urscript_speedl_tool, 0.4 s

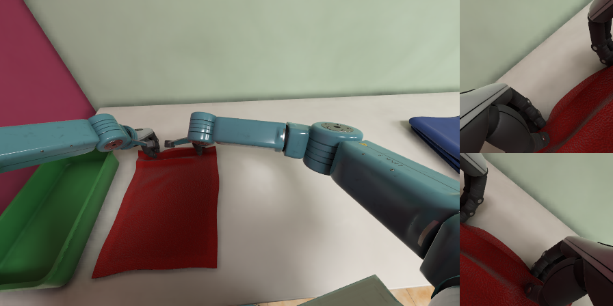R -105 477 436, -10 100 0, -7 -1 100, 5, tips 16 41 121, 21 59 124, 4 62 124. L -263 477 428, 9 100 1, 7 1 -100, 7, tips 16 -38 123, 21 -59 124, 4 -60 124. Base. Head -16 48. Camera 1294, 0 74 67, 100 0 0

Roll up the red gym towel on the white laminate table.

speedl(in_tool([0.000, 0.003, -0.035, -0.02, -0.02, 0.00]), a=5) # right
rq_move(255) # right
set_thumb([0.000, 0.000, 0.000]) # right
set_index([0.000, 0.000, 0.000]) # right
set_middle([0.000, 0.000, 0.000]) # right
speedl(in_tool([0.001, -0.001, -0.032, 0.03, 0.01, 0.00]), a=5) # left
rq_move(255) # left
set_thumb([0.000, 0.000, 0.000]) # left
set_index([0.000, 0.000, 0.000]) # left
set_middle([0.000, 0.000, 0.000]) # left
set_base([0.000, 0.000, 0.000])
set_head([0.00, 0.00])
